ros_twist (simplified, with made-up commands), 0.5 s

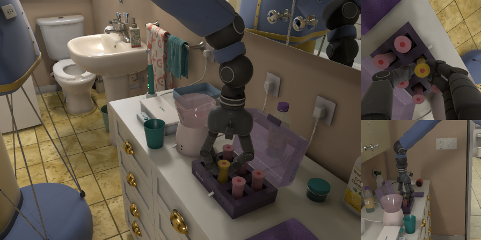R 791 -569 82, -3 -2 -100, -94 34 2, 14, tips 0 -20 176, 15 20 178, -15 15 177. Camera 592 -1231 600, 11 87 -49, 99 -12 0

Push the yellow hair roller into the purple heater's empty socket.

twist: {linear: {x: -0.001, y: 0.000, z: -0.033}, angular: {x: 0.00, y: 0.00, z: 0.00}}
gripper: {position: 0.000}
thumb: {thumb_x: 0.000, thumb_y: 0.009, thumb_z: -0.004}
index: {index_x: 0.000, index_y: -0.007, index_z: -0.003}
middle: {middle_x: 0.000, middle_y: -0.006, middle_z: -0.003}
